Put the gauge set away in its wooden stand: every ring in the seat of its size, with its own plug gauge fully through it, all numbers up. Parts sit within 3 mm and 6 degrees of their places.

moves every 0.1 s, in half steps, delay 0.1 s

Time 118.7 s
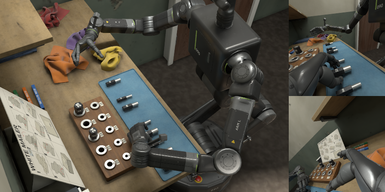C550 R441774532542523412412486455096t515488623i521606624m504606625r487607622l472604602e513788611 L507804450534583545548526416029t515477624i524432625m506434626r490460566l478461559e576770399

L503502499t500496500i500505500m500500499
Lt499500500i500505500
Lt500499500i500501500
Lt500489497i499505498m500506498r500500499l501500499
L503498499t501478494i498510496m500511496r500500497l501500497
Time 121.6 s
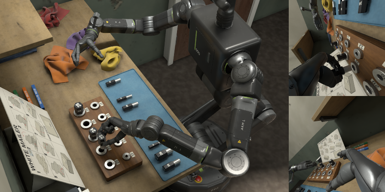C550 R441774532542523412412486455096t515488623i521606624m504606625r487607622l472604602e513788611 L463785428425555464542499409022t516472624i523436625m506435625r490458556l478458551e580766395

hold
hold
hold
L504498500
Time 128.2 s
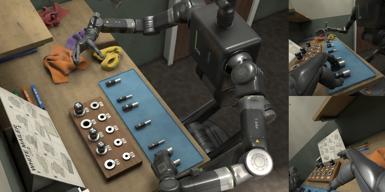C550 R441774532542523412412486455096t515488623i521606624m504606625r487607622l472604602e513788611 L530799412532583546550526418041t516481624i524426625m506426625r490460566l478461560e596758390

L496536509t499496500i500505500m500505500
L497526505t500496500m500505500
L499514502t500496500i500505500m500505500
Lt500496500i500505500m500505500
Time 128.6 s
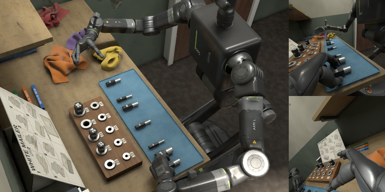C550 R441774532542523412412486455096t515488623i521606624m504606625r487607622l472604602e513788611 L529805413532583546551526418031t515477624i524431625m506432626r490460566l478461560e595761391

L501500503t500496500m500505500
L501500503t499495500i500505500m500501500
L502500501t500495500i500505500
Lt499500500i500505500
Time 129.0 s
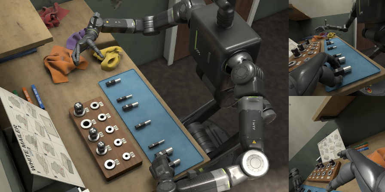C550 R441774532542523412412486455096t515488623i521606624m504606625r487607622l472604602e513788611 L529805413532583546550526418024t516474625i524436626m506433626r490460566l478461560e595761391

L502500501t500494498i499502499m500505498
L502498501t501484495i498507497m500510496r500499498l501499498
L502486501499500502500t502473490i498512495m500514494r500500497
L499470497496500505500t502475492m499513495l501500497
L488448497491500514500t502480494i499510497m499510496r500500497l501500497
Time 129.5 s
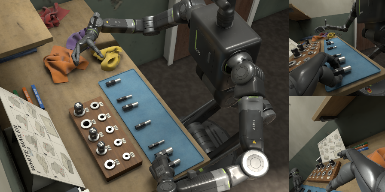C550 R441774532542523412412486455096t515488623i521606624m504606625r487607622l472604602e513788611 L529804413532583545550526417021t515472624i524437625m507435625r490460564l479460558e596760391

L475432497485498522500t502478493i498511497m499512496r500500497e511466487
L460426500479498530500t502474491i498512496m500513495r500500497l500500498
L450428502473496538500t503473490i498513495r500500497l500500498
L444438506470496543500l500500498
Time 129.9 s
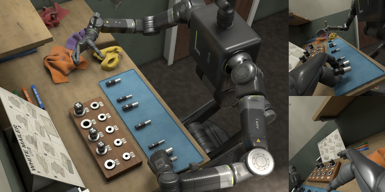C550 R441774532542523412412486455096t515488623i521606624m504606625r487607622l472604602e513788611 L523792412518592535547524415020t515472624i523437625m506436625r490460561l479461555e597754389

L442446505470496543500r500499497l500499498
L440456509468496542500
L439462510468496542500m499514494l500499498
L440470513470496543500
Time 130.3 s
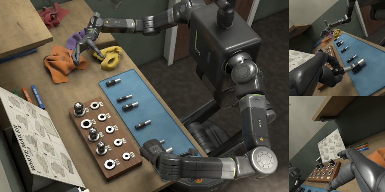C550 R441774532542523412412486455096t515488623i521606624m504606625r487607622l472604602e513788611 L509783412489598514543518412020t516471624i524437625m507436625r490459558l479460553e597752388

L443476512470496543500r500499499l500499498
L444482515470496543500e503498499
L444484515467496544500
L446488516468496542500t502474491r499499499
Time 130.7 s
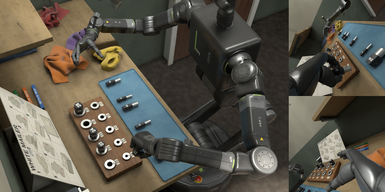C550 R441774532542523412412486455096t515488623i521606624m504606625r487607622l472604602e513788611 L496779414461592494541511410020t516471624i524437625m507436625r490458557l478459551e597752388

L446494516468496542500
L446504511470498543500
L446512507470498543500
L448524497472498540500
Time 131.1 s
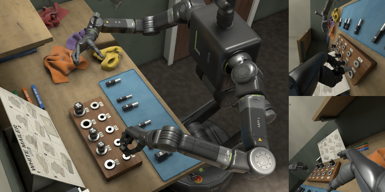C550 R441774532542523412412486455096t515488623i521606624m504606625r487607622l472604602e513788611 L484778415437573474541504409020t516471624i524437625m507436625r490458556l478459551e596756389

L451534492477498533500
L458536486485498522500
L469530487492498512500
L485516490
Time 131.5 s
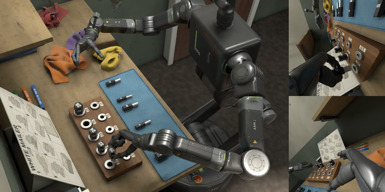C550 R441774532542523412412486455096t515488623i521606624m504606625r487607622l472604602e513788611 L474783413425555465542499409020t516471624i524437625m507436625r490458556l478459551e593762391

L497506496
hold
hold
hold
L502498501
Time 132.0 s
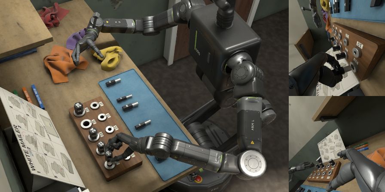C550 R441774532542523412412486455096t515488623i521606624m504606625r487607622l472604602e513788611 L472785412424554464543499409020t516471624i524437625m507436625r490458556l478459551e593762392

L504502502497500501500t500474491r500499500
L504504502
L505506503
L503506499
L502510501
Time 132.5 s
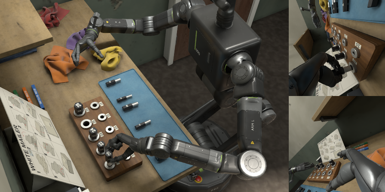C550 R441774532542523412412486455096t515488623i521606624m504606625r487607622l472604602e513788611 L473787412424554463543498409020t516471624i524437625m507436625r490457556l478459551e593763392

L502510501
L504510502
L503508499
L502508501
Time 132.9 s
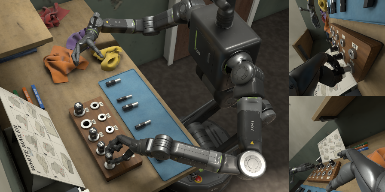C550 R441774532542523412412486455096t515488623i521606624m504606625r487607622l472604602e513788611 L473789412424554463542498409020t516471624i524437625m507436625r490457556l478459551e594764392

L502508501
L502510501
L502508501
L502508501
